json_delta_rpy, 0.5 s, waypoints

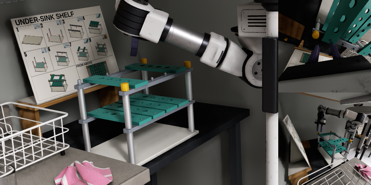R 735 -54 1150, 15 12 -98, -62 78 0, 36. Base. Camera -320 1098 1406, 65 -72 -25, -75 -65 -9

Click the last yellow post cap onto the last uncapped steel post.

{"arm": {"position": {"x": 121.9, "y": -163.9, "z": -10.5}, "rotation": {"roll": 4.4, "pitch": -5.8, "yaw": -31.0}}}
